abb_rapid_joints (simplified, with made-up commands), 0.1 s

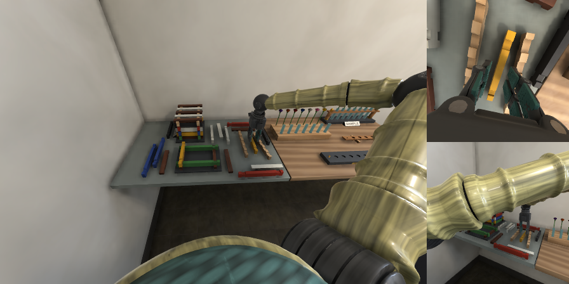R joints 150 67 13 107 104 67 -134, 631 -565 62, 1 -1 -100, -39 -92 0, 36. Torso joints 545. Base. Head -26 41. Camera 126 -38 622, 68 -33 -66, -44 -90 0
MoveAbsJ [150.0,67.5,12.8,106.8,103.8,66.7,-134.3], v10, fine, tool0;
g_MoveTo 35.7;
Set_torso [545.0];
Set_base [0.0,0.0,0.0];
Set_head [-26.2,41.1];

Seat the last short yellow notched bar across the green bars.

MoveAbsJ [148.6,67.4,13.0,106.7,103.4,65.6,-134.2], v60, fine, tool0;
Set_base [0.3,0.0,0.0];
